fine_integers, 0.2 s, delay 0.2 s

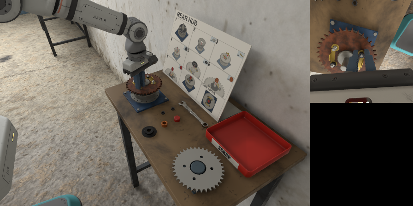R 678 98 98, 0 0 -100, -89 -46 0, 14. Base. Camera 498 -594 605, 25 72 -65, 93 -36 -4
67819,9807,9788,26836,-16279,-28,1365,0,0,0

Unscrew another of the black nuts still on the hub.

68110,10128,9765,31348,-1624,-74,876,-11,0,0
